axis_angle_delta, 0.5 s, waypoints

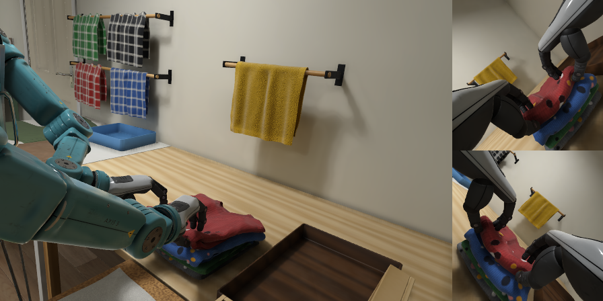R 523 -182 101, 36 37 -86, 60 61 52, 26, tips 15 26 124, 21 67 125, 4 67 125. L 460 -81 101, 49 15 -86, -82 -25 -52, 25, tips 15 -27 124, 21 -67 125, 4 -67 125. Base. Camera 374 -747 462, 34 90 -28, 94 -33 8

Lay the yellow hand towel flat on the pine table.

right position: -0.9 -0.4 3.9; rotation: -0.70 0.71 0.04 10.4; gripper: 4.2; thumb: 0.0 -0.7 0.0; index: 0.0 0.8 0.0; middle: 0.0 0.9 0.0
left position: -0.9 -0.6 4.0; rotation: -0.29 0.96 0.00 10.2; gripper: 4.1; thumb: 0.0 0.9 0.0; index: 0.0 -0.9 0.0; middle: 0.0 -0.7 0.0
base: 0.0 0.0 0.0
